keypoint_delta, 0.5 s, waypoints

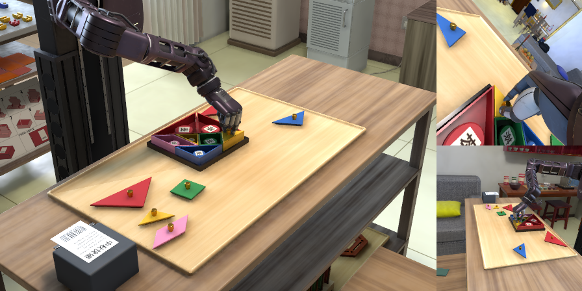R 22 779 1410, 0 100 0, 87 0 -49, 4, tips 13 26 104, 13 47 106, 6 38 52, -9 35 47, -18 35 42. Base. Camera 838, -1 51 86, 100 1 0

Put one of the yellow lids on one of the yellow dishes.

R500497500488501507512501493t500489500i499514500m500500502r500500500l500500501 B500500500
